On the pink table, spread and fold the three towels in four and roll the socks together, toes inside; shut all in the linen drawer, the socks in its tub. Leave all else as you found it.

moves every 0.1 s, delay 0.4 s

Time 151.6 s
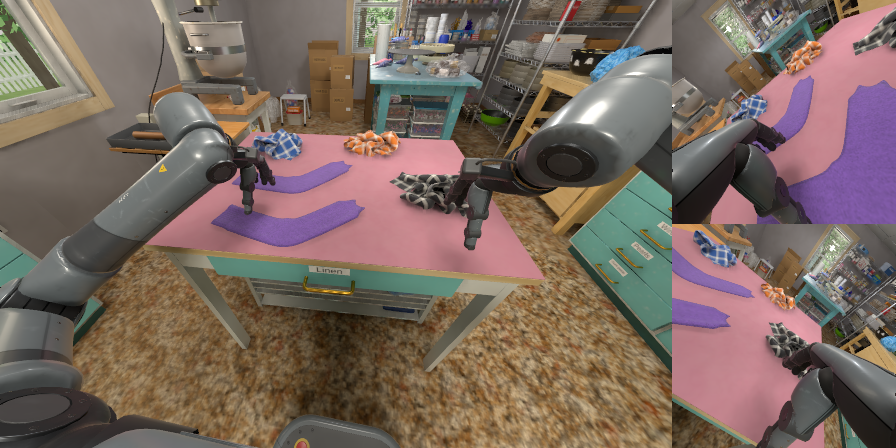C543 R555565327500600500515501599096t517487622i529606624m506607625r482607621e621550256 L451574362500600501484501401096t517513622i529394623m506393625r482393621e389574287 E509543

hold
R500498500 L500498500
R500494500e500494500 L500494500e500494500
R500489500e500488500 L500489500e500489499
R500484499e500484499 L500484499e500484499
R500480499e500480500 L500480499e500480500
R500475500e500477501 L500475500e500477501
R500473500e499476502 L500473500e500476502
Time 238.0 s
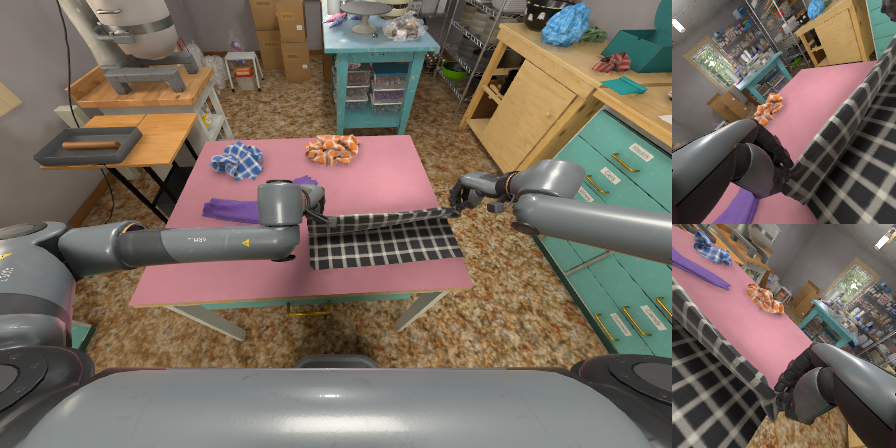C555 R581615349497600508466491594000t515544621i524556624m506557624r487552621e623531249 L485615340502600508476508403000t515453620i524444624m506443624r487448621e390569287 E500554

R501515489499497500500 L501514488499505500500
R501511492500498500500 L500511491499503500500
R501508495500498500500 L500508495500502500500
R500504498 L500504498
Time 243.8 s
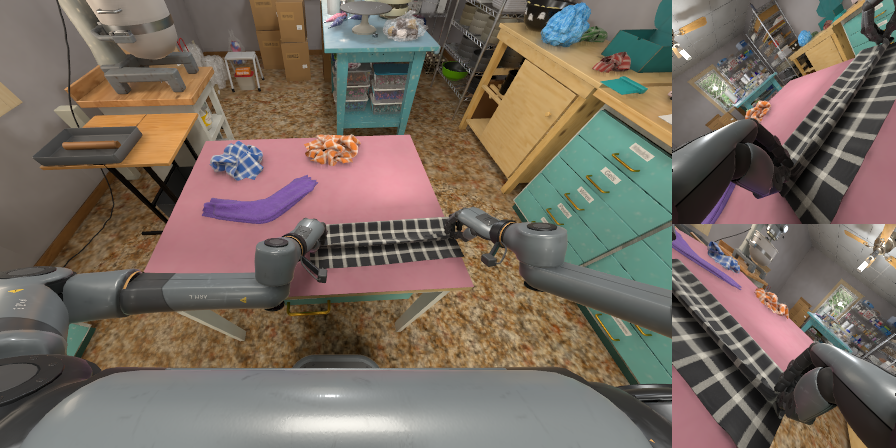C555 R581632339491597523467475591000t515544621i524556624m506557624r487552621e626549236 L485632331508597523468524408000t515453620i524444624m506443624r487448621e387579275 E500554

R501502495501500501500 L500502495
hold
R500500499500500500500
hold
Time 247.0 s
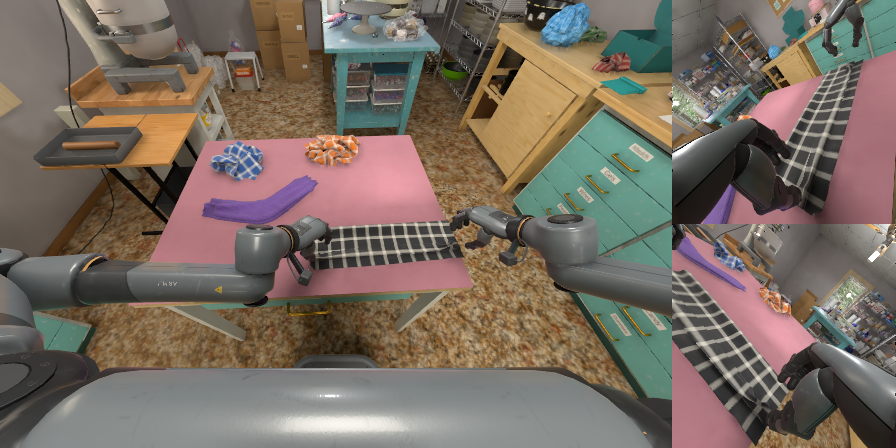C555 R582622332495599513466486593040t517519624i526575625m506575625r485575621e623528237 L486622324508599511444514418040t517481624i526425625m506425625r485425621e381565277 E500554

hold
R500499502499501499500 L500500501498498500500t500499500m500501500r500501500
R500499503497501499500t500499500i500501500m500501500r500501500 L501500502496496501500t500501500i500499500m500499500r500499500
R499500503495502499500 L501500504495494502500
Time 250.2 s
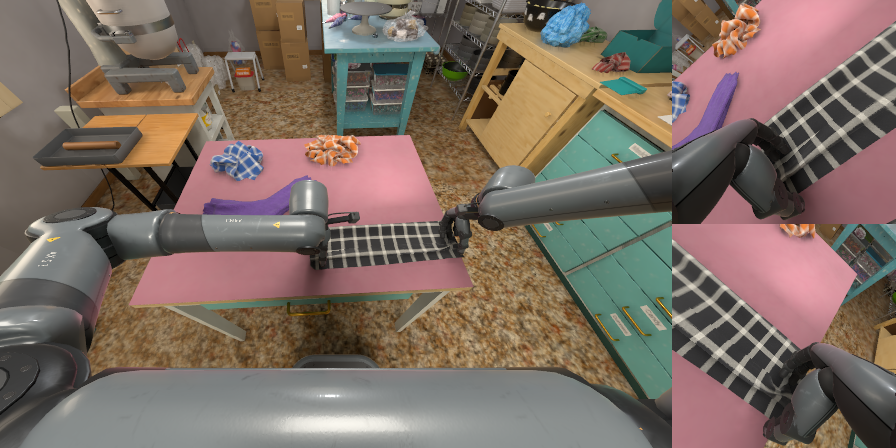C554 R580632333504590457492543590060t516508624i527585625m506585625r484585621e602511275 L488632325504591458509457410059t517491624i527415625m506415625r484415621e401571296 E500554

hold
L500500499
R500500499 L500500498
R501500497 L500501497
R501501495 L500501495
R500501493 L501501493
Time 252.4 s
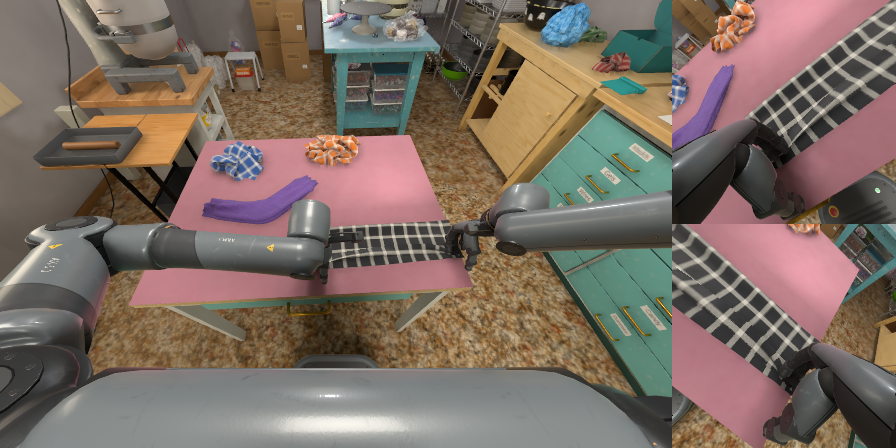C555 R581632321504590457492543590060t516508624i527585625m506585625r484585621e609512265 L489632313503590458509457410059t517491624i527415625m506415625r484415621e400573294 E500554

R500500496 L501500495
R499500495 L501500493
R498500494 L501500492
R497500494 L500500492
R496500495 L500500491
R494500496 L501500492
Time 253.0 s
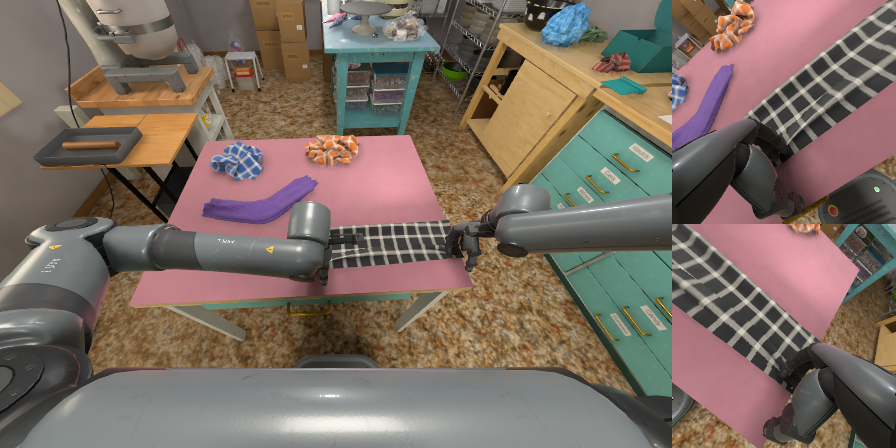C555 R581632320504590457492543590060t516508624i527585625m506585625r484585621e610512264 L489632312503590458509457410059t517491624i527415625m506415625r484415621e400573294 E500554

R492500497 L501500494
R492500498 L500500495
R492500499 L500500496
R491500499 L500500497
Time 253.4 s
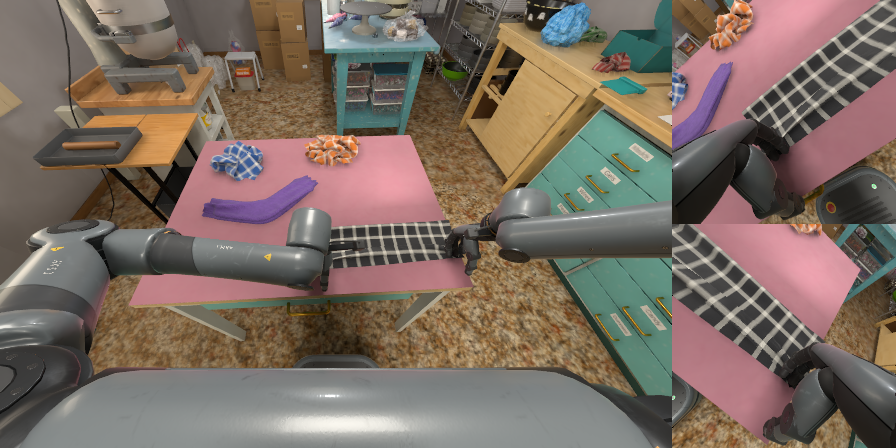C554 R579632318504590457492543590060t516508624i527585625m506585625r484585621e611512263 L490632308503590458509457410059t517491624i527415625m506415625r484415621e399574293 E500554

R492500499 L501500498
R493500499
R495500500 L500500499
R496499500
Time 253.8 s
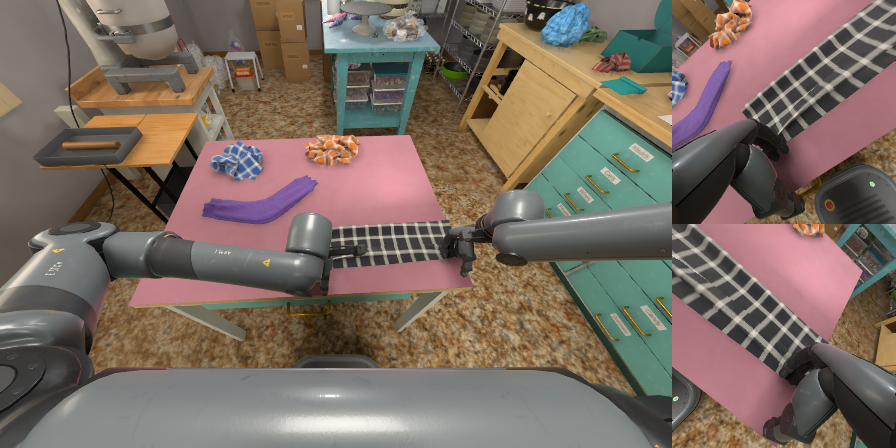C555 R575632317504590457492543590060t516508624i527585625m506585625r484585621e610512264 L490632306504590458509457410059t517491624i527415625m506415625r484415621e399575293 E500554

hold
hold
hold
R501496501501500500500t500502500i500499500m500499500r500496500 L500495500501500500500t500499500i500501500m500501500r500501500e499495503
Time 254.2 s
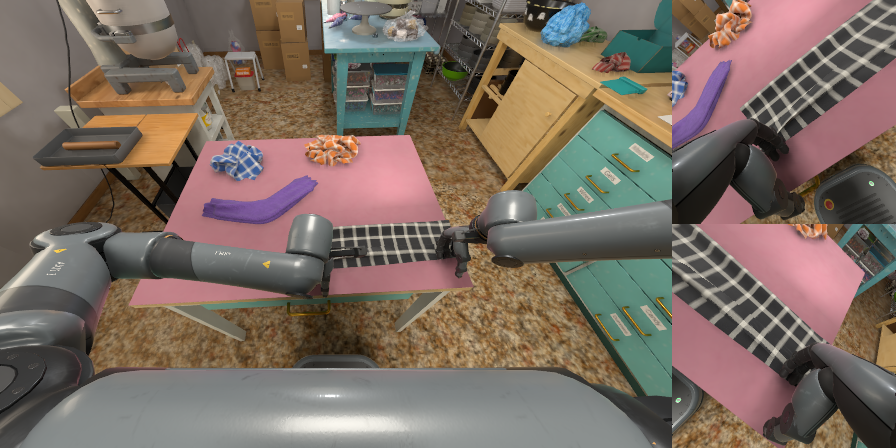C555 R573632317504590457492543590060t516508624i527585625m506585625r484585621e609512265 L490632306503590457509457410059t517491624i527415625m506415625r484415621e399575293 E500554

R501490501503500500500t501508500i500496500m500498500r501494500e506499488 L500490500502500500500t500493499i500504499m500503499r500504500
R502485501505500500500t500504500m500496500r500497500 L500485501504500500500t500497500i500504500m500504500
R502482502506500501500t501509500i500494500r500496500 L500482503506500501500t501491499i500505500m500504499r500505500
R504486508508500501500t500501500i500498500r500498500 L499486510508500501500t500499500i500502500m500502500r500502500
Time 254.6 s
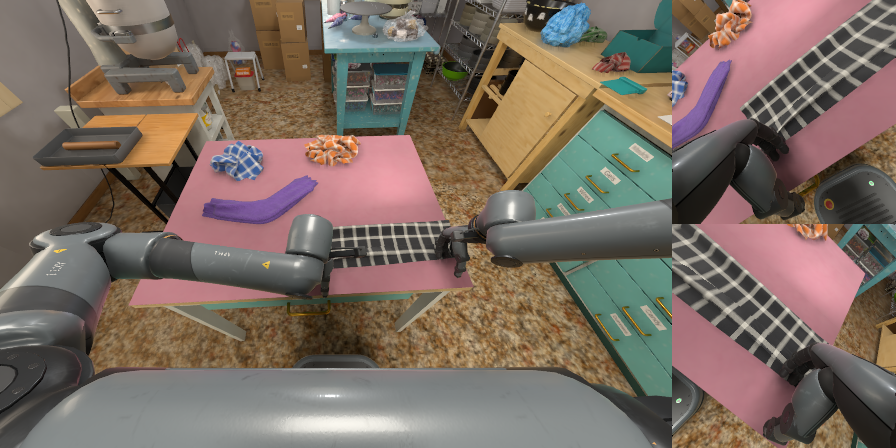C555 R572632317504590457492543590060t516508624i527585625m506585625r484585621e610512264 L490632306503590458509457410059t517491624i527415625m506415625r484415621e399574293 E500554

R506492515509500501500t500501500i500499500r500496500 L499491517510501501500t500497500i500502500m500501500r500504500
R506497519508500501500t500508499i500494500m500496500r500495500 L497496522509502501500t500489499i499507500m500505500
R505499520506500500500t500501500i500498500m500498500r500498500 L496499525506501501500t500498500i500503500m500504500r500503500
R504499521505500500500t500502500i500498500 L495500526505501500500t500496500i500503500m500502500
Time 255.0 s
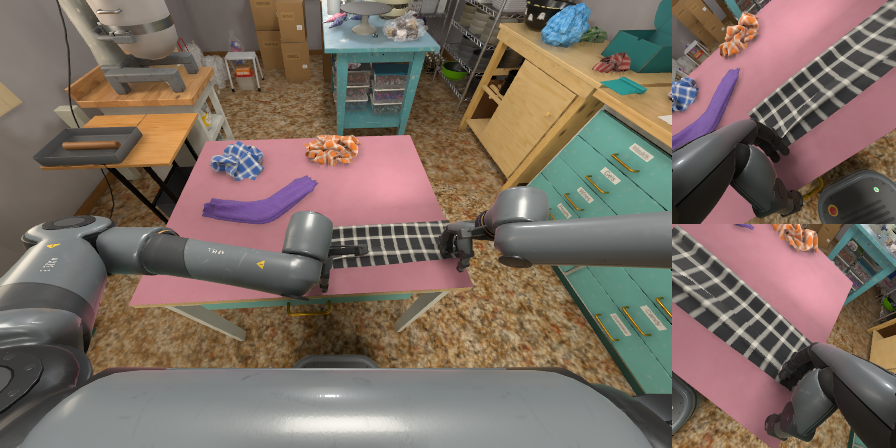C554 R573625319503594465491535593048t517516624i527580625m506581625r485579621e616515254 L490625307503594465509465407047t517484623i527420625m506419624r484420621e399571295 E500554

R505499521505500501500t500508499i500495499m500496499r500499500 L495499525505501500500t500504500m500502500r500502500
R505499521505500501500t499500500i500499500m500499500r500499500 L496499524505501500500
R504499521505500500500t500504499i500497500m500498500r500498500 L497500524504501500500t500501500i500501500m500502500r500502500
R504499521505500500500t500496500i500500501m500497500 L496500525504501500500t500497500i500501500m500499500e499493502
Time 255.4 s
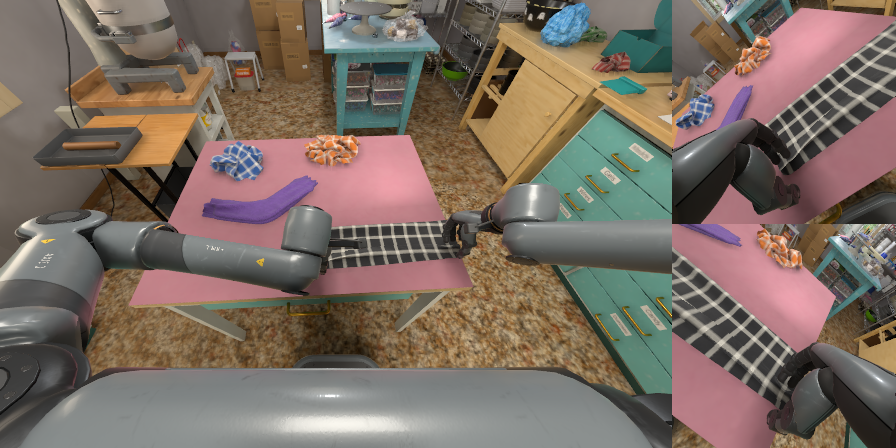C555 R576624327502597476491525597042t517519624i526576625m506579625r485576621e615515256 L489624318501597476508476403038t517479623i526425625m506423624r485423621e398569295 E500554

R503499521505500501500t500499500i500498500m500497500r500498500 L496500525505501500500t500492499i500504499m500501499r500503500
R503500521506500501500t500501500m500500501 L496500524506501500500t500499500i500501500m500501500r500502500
R503501521506500500500t500507499i500496499m500500499r500498500 L497501524507501500500t500494499i500504500m500503500r500503500
R502505521507500501500t500500501i500499500m500499500e498509511 L497505523507502501500t500502501i500500501m500501501
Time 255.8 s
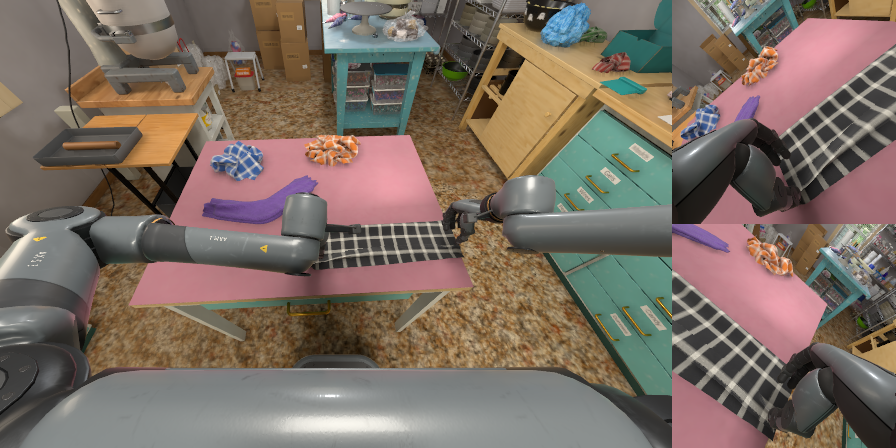C554 R578624337502598483491517598036t517523623i526573625m506576624r485574621e612514261 L487624329501598482506482402039t517481623i526426625m506425624r485425621e398567296 E500554

R500509520508500501500t500504499i500496499m500497499r500498500e496509513 L498510520507502500500t500500501i500501500r500502500
R500511515507500501500t500498500i500500501m500499500e493505515 L498512515506502500500t500493499i500505499m500503500
R499510511506500501500t500501500i500499500e489500517 L498511510505502500500t500499500i500502500m500501500
R498509508505500501500t500498501e486497518 L499510508505501500500t500501500i500499500
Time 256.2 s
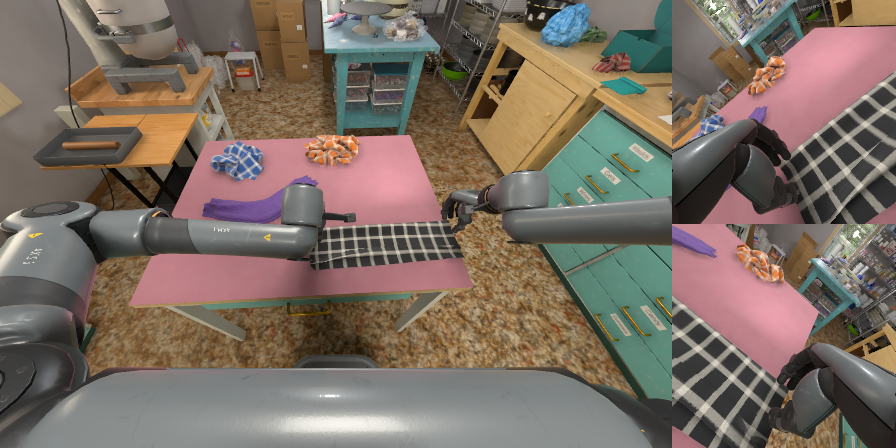C554 R579624347501600491491509599031t517525623i526571624m506575624r485572621e611516266 L485624340500600491504491400031t517475623i526429624m506427624r485428621e398566296 E500554

R499509505503500501500i500499500e487498516 L500509506t500505501m500502500
R501507503t500505499i500497499m500498500e490499512 L499506505502500500500i500499500m500502500
R501504501t500499500i500501500m500497500e495500506
Rt500499500e498500502 L500501500
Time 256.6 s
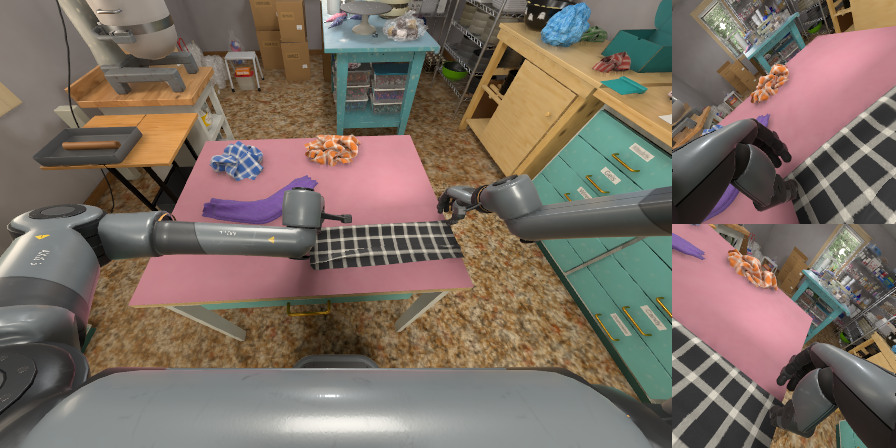C555 R579629354500600501491499600030t517524623i526570625m506573624r485571621e606517274 L484629347499600500501500400026t517473623i525432624m506428625r485429621e398569295 E500554

hold
hold
hold
hold
